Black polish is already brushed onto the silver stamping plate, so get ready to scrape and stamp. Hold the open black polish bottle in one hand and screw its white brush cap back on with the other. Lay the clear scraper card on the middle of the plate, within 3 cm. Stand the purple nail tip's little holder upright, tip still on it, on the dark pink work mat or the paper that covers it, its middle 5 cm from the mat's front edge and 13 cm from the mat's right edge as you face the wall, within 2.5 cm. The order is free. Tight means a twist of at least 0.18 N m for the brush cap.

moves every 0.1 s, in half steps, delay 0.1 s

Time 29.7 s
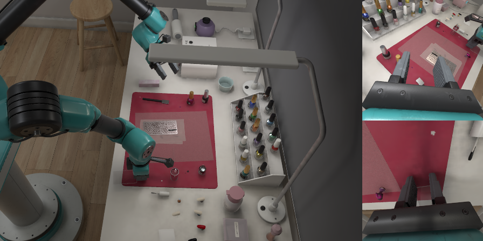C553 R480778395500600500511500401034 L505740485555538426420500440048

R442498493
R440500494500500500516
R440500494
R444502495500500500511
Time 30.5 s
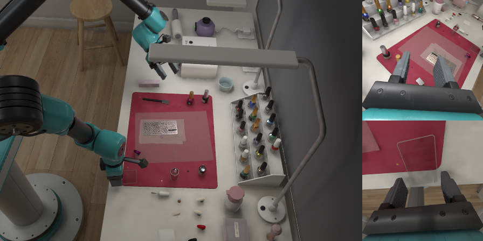C553 R458779393500600500511500401066 L505740485555538426420500440048

R498518500
R500506500
hold
hold
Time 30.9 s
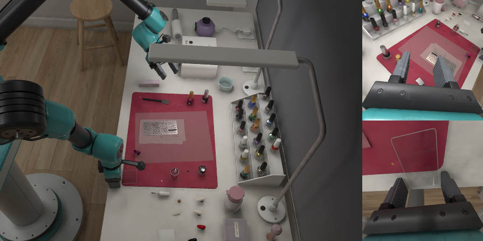C553 R457782393500600500511500401067 L505740485555538426420500440048

R502502500500500500483
hold
hold
hold
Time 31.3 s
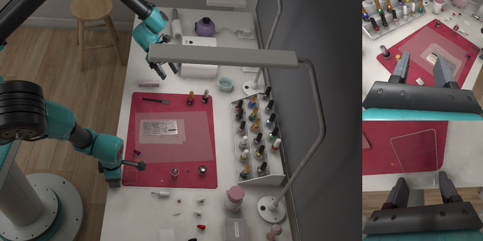C553 R458782393500600500511501401054 L505740485555538426420500440048

hold
hold
R496480501500500500495
R491460506
R487454531
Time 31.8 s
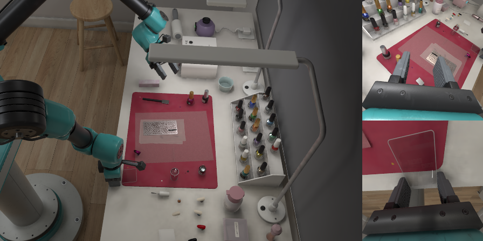C553 R457779393500600501510501401053 L505740485555538426420500440048

R485462559498500502500
R486476585
R488490601499500504500
R491498607501502504500
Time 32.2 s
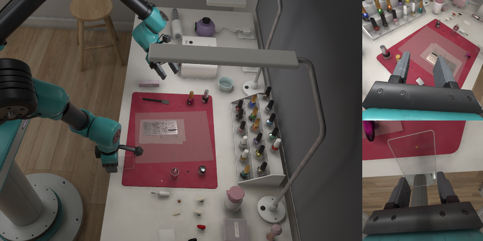C553 R454772407499600500510500401053 L505740485555538426420500440048

R497498608
R516498601500500502500
R538498593
R563500577
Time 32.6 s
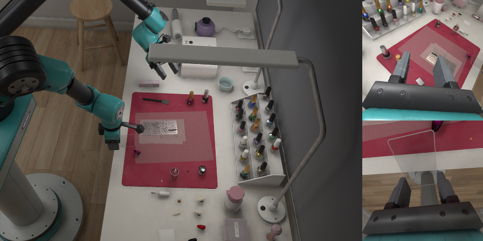C553 R456772430497600500510500400053 L505740485555538426420500440048

R585502561
R595502547500502500500
R596502541
R589506536
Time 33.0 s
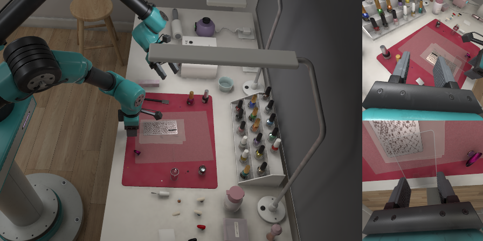C553 R474772443496600500509500400053 L505740485555538426420500440048

R578512532
R548526521
R520538509
R504536501
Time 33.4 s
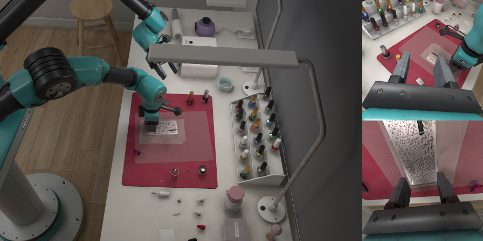C553 R488776449496600500509500400053 L505740485555538426420500440048

R502522498
R500510500
R500502500
hold
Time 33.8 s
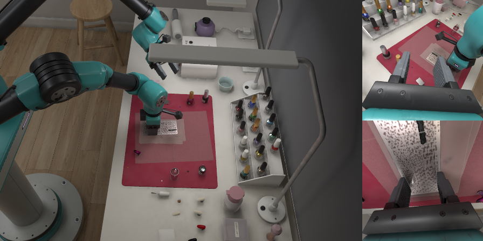C553 R488781449497600500509500400053 L505740485555538426420500440048

hold
hold
R500500500500500500511
hold
hold
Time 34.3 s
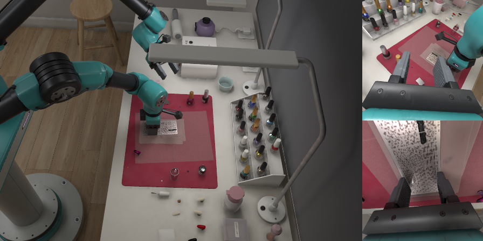C553 R488781449497600500509500400062 L505740485555538426420500440048

hold
R500488500
R500468498
R503454483
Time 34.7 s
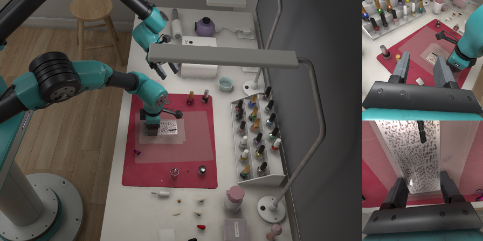C553 R488777449497600500509500400064 L505740485555538426420500440048

R509454456
R516460424500502500500
R520468399
R520478387500502500488
